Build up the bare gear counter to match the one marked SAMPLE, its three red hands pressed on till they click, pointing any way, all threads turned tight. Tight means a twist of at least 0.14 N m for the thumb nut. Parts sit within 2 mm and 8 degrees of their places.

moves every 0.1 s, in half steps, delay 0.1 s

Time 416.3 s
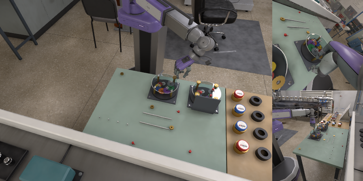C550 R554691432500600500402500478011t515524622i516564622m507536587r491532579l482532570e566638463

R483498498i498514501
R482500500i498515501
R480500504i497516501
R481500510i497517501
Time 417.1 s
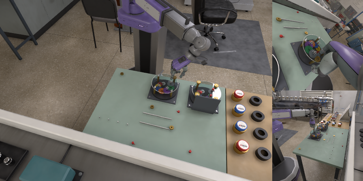C550 R549691433500600500402500478019t515524622i514580623m507536587r491532579l482532570e562638463

R494498513
R498498514i501495500
R501498514i501495500
R505500512i501494500
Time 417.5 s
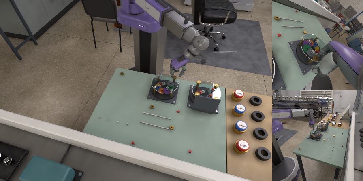C550 R549691435500600500402500478016t515524622i515575623m507536587r491532579l482532570e561638466

R506500511
R509498511i500492499
R511498509i500490499
R512498505
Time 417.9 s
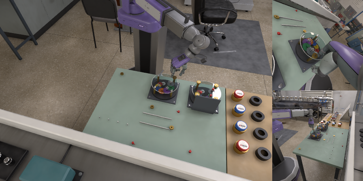C550 R550691437500600500402500478017t515524622i514575623m507536587r491532579l482532570e562638467

R511498502i502490499
R513498498i502489499
R514500493
R514500491
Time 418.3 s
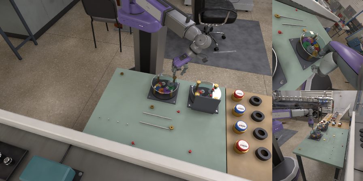C550 R552691438500600500402500479014t515524622i515569623m507536587r491532579l482532570e564638468

R509500487
R506498487
R504498490i500505501
R501498490i499507501
